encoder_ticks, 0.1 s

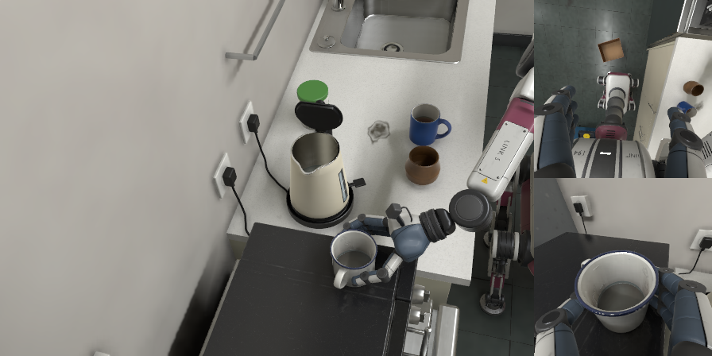R joints 109 6 -21 52 -70 -39 -159, 730 -593 254, 36 -85 -39, -92 -39 0, 74, tips 0 -51 145, 23 38 146, 0 41 146, -23 41 147. L joints 153 3 62 81 -25 -88 150, 387 -38 484, 0 0 -100, 0 -100 0, 126, tips 0 76 145, 23 -74 147, 0 -74 147, -23 -74 147. Torso joints 324. Camera 1272 -479 1172, -58 -28 -76, -28 95 -13
3288,2117,1807,2644,1254,1602,240,74,0,-51,145,23,38,146,0,41,146,-23,41,147,3793,2078,2756,2968,1767,1044,3755,126,0,76,145,23,-74,147,0,-74,147,-23,-74,147,324

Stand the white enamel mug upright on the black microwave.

3289,2118,1809,2643,1257,1599,233,61,0,-51,145,23,39,147,0,42,147,-23,42,147,3792,2078,2756,2967,1767,1043,3755,126,0,76,145,23,-74,147,0,-74,147,-23,-74,147,324
